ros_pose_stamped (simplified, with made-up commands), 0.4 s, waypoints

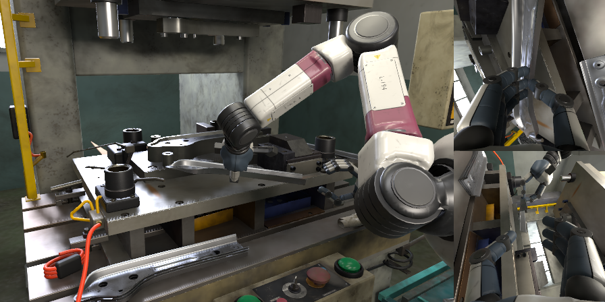R 545 198 45, 14 97 18, -3 -18 98, 45, tips 0 -32 145, 23 30 147, 0 30 147, -23 30 146. L 544 452 76, 73 -5 -68, -67 15 -73, 0, tips 0 7 144, 23 -9 146, 0 -7 147, -23 -6 147. Camera -344 541 380, 96 -7 -27, -7 -100 1
right_pose: {position: {x: 0.5452, y: 0.1977, z: 0.0448}, orientation: {x: 0.044, y: 0.637, z: 0.768, w: 0.054}}
right_gripper: {position: 0.0446}
right_thumb: {thumb_x: 0.0000, thumb_y: -0.0322, thumb_z: 0.1450}
right_index: {index_x: 0.0230, index_y: 0.0302, index_z: 0.1467}
right_middle: {middle_x: 0.0000, middle_y: 0.0301, middle_z: 0.1465}
right_ring: {ring_x: -0.0230, ring_y: 0.0304, ring_z: 0.1461}
left_pose: {position: {x: 0.5444, y: 0.4523, z: 0.0757}, orientation: {x: -0.590, y: 0.701, z: -0.279, w: 0.287}}
left_gripper: {position: 0.0000}
left_thumb: {thumb_x: 0.0000, thumb_y: 0.0068, thumb_z: 0.1436}
left_index: {index_x: 0.0230, index_y: -0.0088, index_z: 0.1461}
left_middle: {middle_x: 0.0000, middle_y: -0.0074, middle_z: 0.1466}
left_ring: {ring_x: -0.0230, ring_y: -0.0063, ring_z: 0.1465}

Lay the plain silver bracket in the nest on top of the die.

right_pose: {position: {x: 0.5448, y: 0.1979, z: 0.0451}, orientation: {x: 0.044, y: 0.637, z: 0.768, w: 0.053}}
right_gripper: {position: 0.0444}
right_thumb: {thumb_x: 0.0000, thumb_y: -0.0320, thumb_z: 0.1453}
right_index: {index_x: 0.0230, index_y: 0.0305, index_z: 0.1463}
right_middle: {middle_x: 0.0000, middle_y: 0.0298, middle_z: 0.1466}
right_ring: {ring_x: -0.0230, ring_y: 0.0306, ring_z: 0.1457}
left_pose: {position: {x: 0.5835, y: 0.4605, z: 0.1479}, orientation: {x: -0.626, y: 0.667, z: -0.273, w: 0.299}}
left_thumb: {thumb_x: 0.0000, thumb_y: -0.0102, thumb_z: 0.1336}
left_index: {index_x: 0.0230, index_y: 0.0032, index_z: 0.1411}
left_middle: {middle_x: 0.0000, middle_y: 0.0056, middle_z: 0.1405}
left_ring: {ring_x: -0.0230, ring_y: 0.0076, ring_z: 0.1396}
